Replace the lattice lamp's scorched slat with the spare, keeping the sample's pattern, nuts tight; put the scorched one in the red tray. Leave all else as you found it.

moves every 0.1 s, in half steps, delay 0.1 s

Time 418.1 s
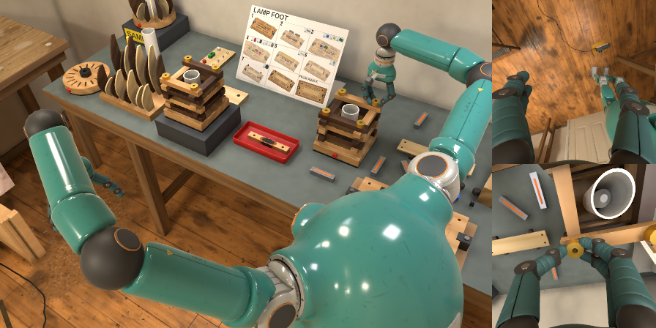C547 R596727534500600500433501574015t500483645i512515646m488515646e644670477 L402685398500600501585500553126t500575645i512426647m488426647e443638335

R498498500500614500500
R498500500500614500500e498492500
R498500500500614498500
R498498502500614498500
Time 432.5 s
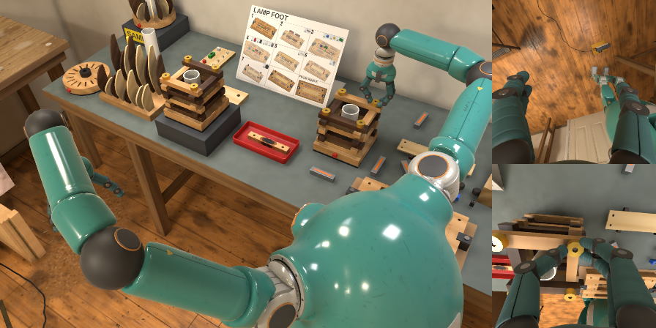C547 R595727534500600500587500452016t500483645i512516646m488516646e643670477 L402685398500600501585500553126t500575645i512426647m488426647e443637335

Rt500497500i500502500m500502500
Rt500496500i500503500m500503500
Rt500497500i500503500
hold
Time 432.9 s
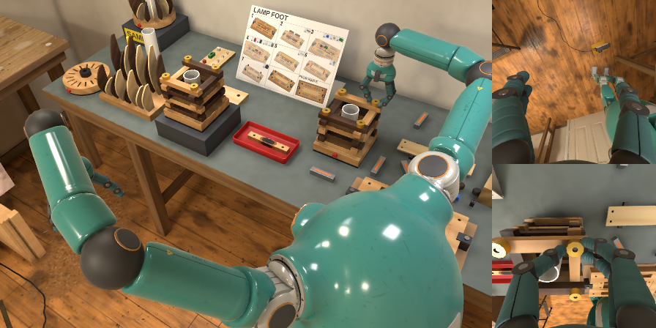C547 R595727534500600500585500448023t500479645i512519646m488519646e643669477 L402685398500600501585500553126t500575645i512426647m488426647e443637335

R500500500500496500500i500502500m500502500
R500500500500490500500t500499500i500502500m500502500
R500500500500458500500e500494498
R500498498500418500500t500499500
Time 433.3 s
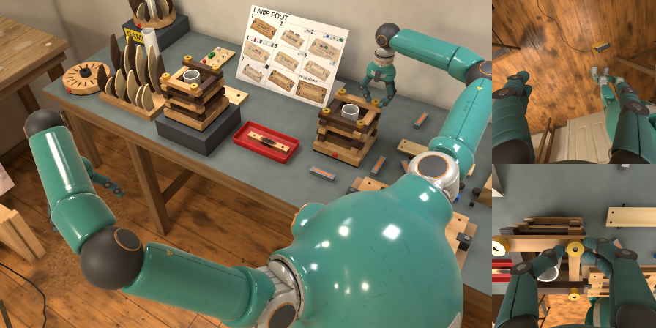C547 R595727534500600500587500451027t500477645i512521646m488521646e643669477 L402685398500600501585500553126t500575645i512426647m488426647e443637335

R500496498500396500500i500501500m500501500
R500498498498388500500
R500500498498388502500
R500500500500388502500
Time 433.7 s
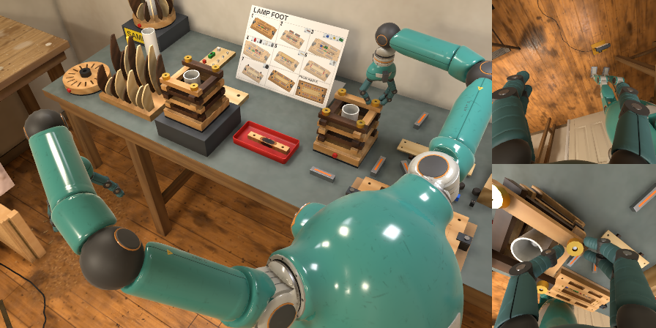C547 R595726534500600500598500519029t500477645i512523646m488523646e643669477 L402685398500600501585500553126t500575645i512426647m488426647e443637336

R500500500500388502500e500498500
R502500498500388500500
R502500498500388500500
R502500500500388500500
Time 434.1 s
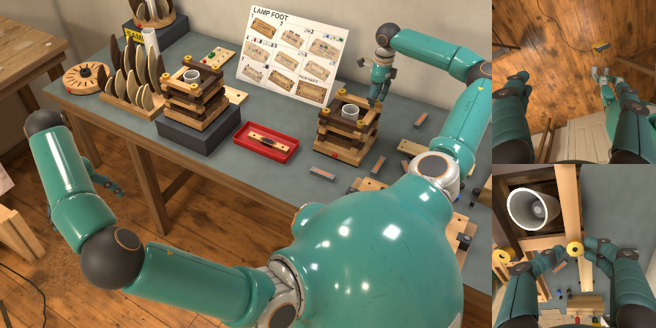C547 R595726533500600500552500585029t500477645i512523646m488523646e644670477 L402685398500600501585500553126t500575645i512426647m488426647e443637335

R500500500498388500500
R500500500498388502500
R502500500500388502500e500496500
R502498500500388502500
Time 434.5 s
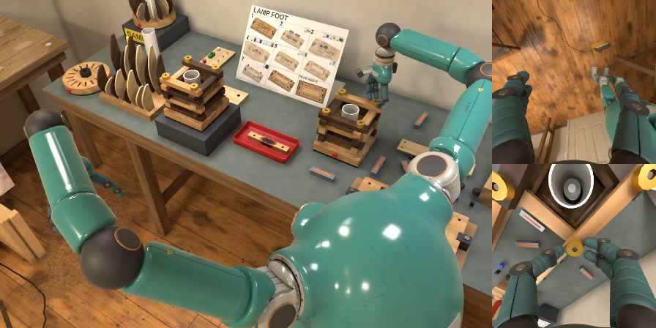C547 R595726533500600500472500596029t500477645i512523646m488523646e644671477 L402685398500600501585500553126t500575645i512426647m488426647e443637336

R500498500500388500500
R500502502500388500500
R500502502500388500500
R500500502500388500500
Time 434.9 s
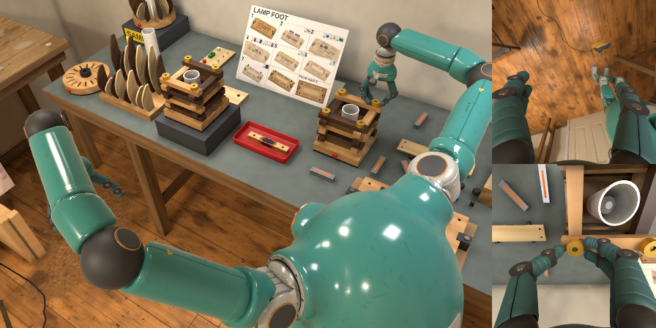C547 R595726534500600500410500543029t500477645i512523646m488523646e644671477 L402685398500600501585500553126t500575645i512426647m488426647e443637336

R502500500498388500500e498498502
R502500502498388500500
R500498502500388502500
R498498500500388502500
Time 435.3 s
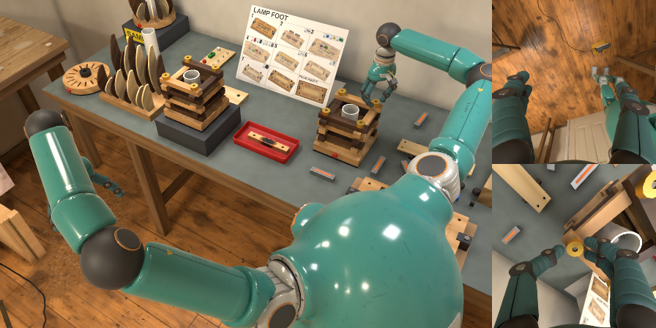C547 R596726534500600500407500462029t500477645i512523646m488523646e644671477 L402685398500600501585500553126t500575645i512426647m488426647e443638336

R500502500500388500500
R498504502500388500500e498500502
R498502502500388500500
R498502500500390500500i500499500m500499500
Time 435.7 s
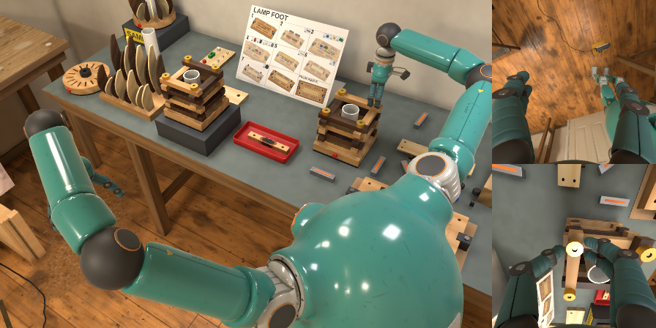C547 R595727534500600500466500406029t500477645i512523646m488523646e644672478 L402685398500600501585500553126t500575645i512426647m488426647e443637335

R500504500498416500500t500509500i500490500m500491500
R500500500500456500500t500511500i500488500m500489500
R500500500500486500500t500506500i500496500m500496500
R500500500500502500500t500505498i500496498m500497499
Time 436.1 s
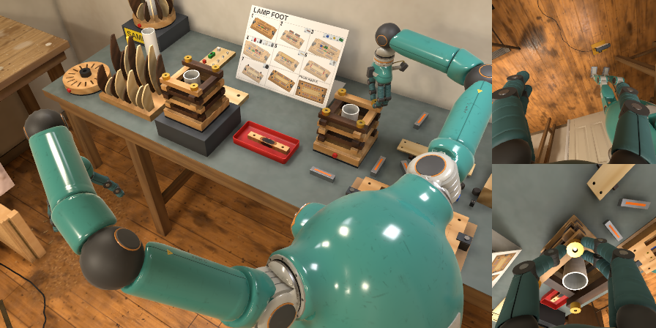C547 R595727534500600500525500403018t500482646i512517647m488517647e644672478 L402685398500600501585500553126t500575645i512426647m488426647e443637336

R500500500500538500500t500512494i500491495m500492496
R500500500500580500500t500518491i500486494m500487494
R500500500500606500500t500517492i500487495e500494498
R500498498502614500500t500518492i500486495m500486495
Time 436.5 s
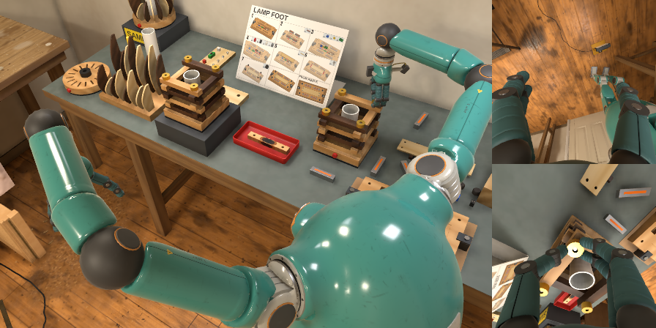C547 R595727534500600500497500400016t500483645i512516646m488516646e644672478 L402685398500600501585500553126t500575645i512426647m488426647e443637336

R500498498502614500500
R500498498500614500500
R500498498500616500500
R500498498500614498500e498492500
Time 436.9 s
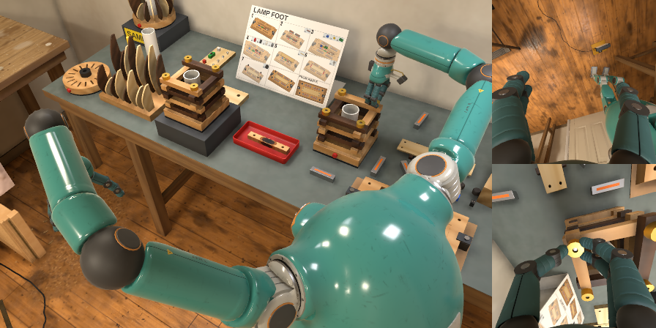C547 R596727534500600500423500436016t500483645i512516646m488516646e644672477 L402685398500600501585500553126t500575645i512426647m488426647e443637335

R498498498500614498500
R498498500500616500500
R498498500500616500500
R498498500502614498500
